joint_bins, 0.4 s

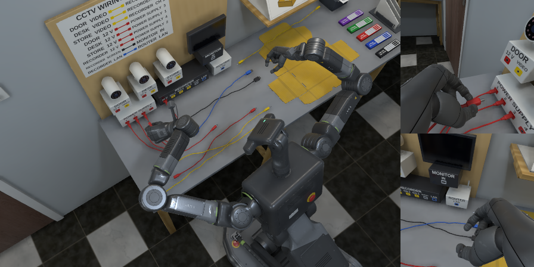R joints 150 76 -83 111 -78 88 -115, 463 -300 1056, 11 46 -88, 97 -24 0, 14, tips 14 27 124, 15 67 125, 7 44 74, -10 40 66, -21 39 59. L joints 133 43 -96 111 -124 105 -26, 623 240 955, 69 -11 -72, -16 -99 -1, 1, tips 17 -36 124, 16 -58 125, 7 -45 64, -10 -42 57, -22 -42 52. Torso joints 98. Base. Camera -66 496 2246, 36 -27 -89, -64 -76 -3

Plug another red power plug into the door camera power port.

128 128 128 128 128 128 128 35 128 128 128 128 128 128 128 128 128 128 128 128 128 128 128 139 116 103 69 130 124 129 0 128 125 127 128 131 127 128 128 127 128 128 127 128 128 128 127 128 128 128
